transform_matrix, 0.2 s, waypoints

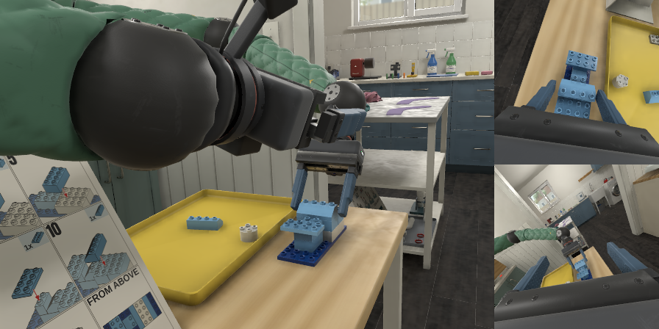R 829 -321 273, 40 91 -12, 85 -41 -33, 110. L 838 -55 61, -23 -59 -77, -94 35 1, 76. Base. Camera 852 -747 314, -19 95 -24, 98 17 -7
right matrix: 0.354 0.847 0.397 0.829 -0.031 -0.414 0.910 -0.321 0.935 -0.334 -0.120 0.273; gripper: 0.110
left matrix: -0.268 -0.936 -0.228 0.838 -0.724 0.352 -0.593 -0.055 0.636 0.006 -0.772 0.061; gripper: 0.076
base: 0.000 0.000 0.000

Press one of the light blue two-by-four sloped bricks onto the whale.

right matrix: 0.354 0.847 0.397 0.828 -0.031 -0.414 0.910 -0.321 0.935 -0.334 -0.120 0.274
left matrix: -0.269 -0.936 -0.228 0.838 -0.724 0.353 -0.593 -0.056 0.635 0.005 -0.772 0.062
